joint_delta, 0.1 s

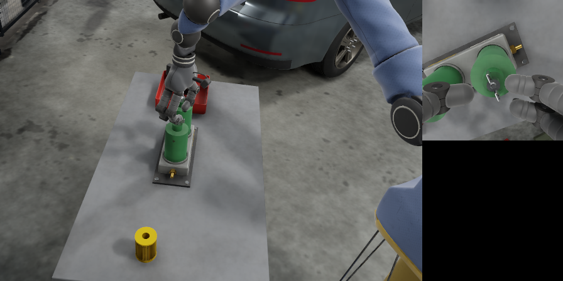R joints -10 122 4 113 -69 25 86, 578 -625 218, 1 -1 -100, 81 59 1, 35, tips 0 -32 159, 15 22 160, -15 30 162. Torso joints 597. Base. Camera 926 240 928, -36 -67 -65, -91 39 10

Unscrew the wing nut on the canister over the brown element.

R513515494495500520485534t500483517i500524517m500514514 B500500500
